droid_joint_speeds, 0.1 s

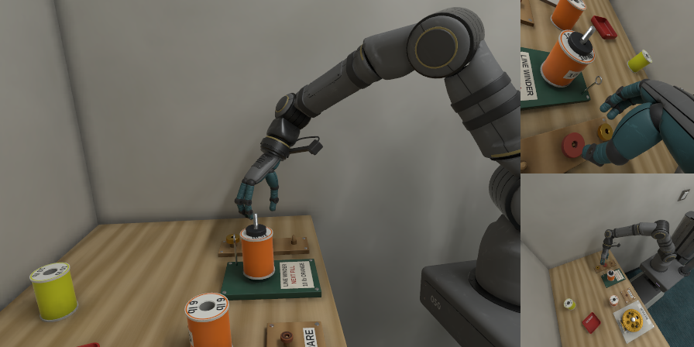R joints 24 25 -26 95 54 63 -100, 446 -241 94, 0 0 -100, 89 45 0, 45, tips 12 10 104, 20 68 105, 5 68 105. Torso joints 506. Base. Camera 520 452 366, -11 -96 -27, -99 13 -6

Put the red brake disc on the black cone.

[0.03, 0.10, 0.02, -0.06, -0.04, 0.03, -0.07, 0.43, 0.000, 0.000, 0.000, 0.000, 0.000, 0.000, 0.000, 0.000, 0.000, 0.000, 0.000, 0.000, 0.00]
